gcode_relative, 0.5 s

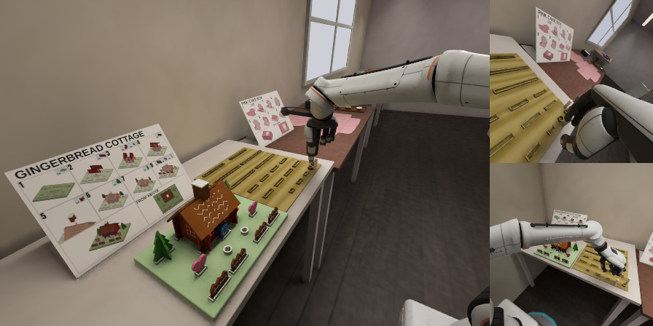R 547 -386 108, 1 -5 -100, 26 -96 5, 29, tips 21 41 176, 34 92 178, 9 92 178, -14 57 94, -30 55 85. Base. Camera 316 404 482, 51 -73 -46, -83 -55 -5

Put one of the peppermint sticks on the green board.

G91 G1 X-1.6 Y-53.1 Z-11.3 A0.1 B-0.1 C-12.9 S29.3
